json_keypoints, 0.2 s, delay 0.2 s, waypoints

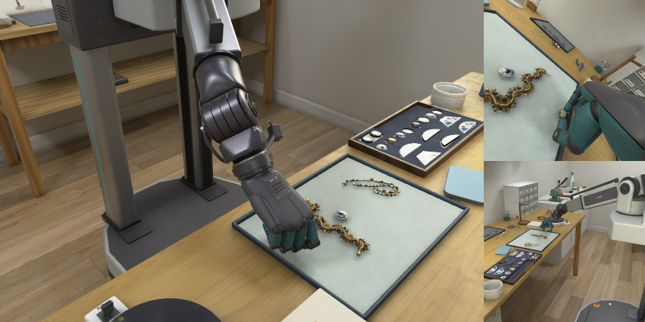R 665 -256 765, 4 0 -100, 100 1 4, 1, tips 18 32 104, 19 62 105, 7 33 77, -8 29 70, -17 31 62. Base. Camera 973 -639 1234, -62 57 -53, 67 74 0
{"arm": {"points": [660.5, -256.0, 884.7, 654.9, -255.7, 764.4, 675.6, -255.4, 765.2], "thumb": [18.0, 32.1, 104.1], "index": [18.6, 62.2, 104.9], "middle": [6.8, 33.5, 77.0], "ring": [-8.0, 29.4, 69.8], "little": [-17.1, 31.0, 62.2]}, "base": [0.0, 0.0, 0.000]}

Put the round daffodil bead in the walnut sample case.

{"arm": {"points": [652.9, -202.9, 926.5, 647.5, -203.4, 806.2, 667.5, -202.9, 807.0], "thumb": [18.0, 37.6, 100.7], "index": [19.6, 55.1, 101.0], "middle": [6.9, 32.4, 72.4], "ring": [-8.0, 29.4, 66.3], "little": [-16.0, 30.9, 59.2]}, "base": [-0.1, 0.0, 0.000]}
